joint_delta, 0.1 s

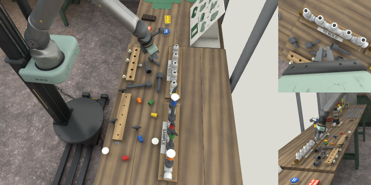R joints -1 34 4 104 21 25 -47, 620 80 133, 31 20 -93, 54 -84 -1, 11. Torso joints 536. Camera 700 -746 959, -13 57 -81, 99 15 -5

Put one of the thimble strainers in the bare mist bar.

R423543421407489522631489
